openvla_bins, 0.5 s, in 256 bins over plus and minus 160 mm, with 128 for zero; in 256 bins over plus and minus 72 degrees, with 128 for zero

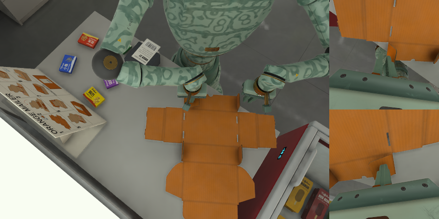R 114 -43 997, 8 33 94, -100 -4 9, 0. L 341 -41 956, -8 32 94, -98 -22 -1, 10. Base. Camera 970, 1 -32 -95

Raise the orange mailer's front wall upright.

92 117 103 125 124 129 0 64 115 125 125 156 204 110 128 128 128
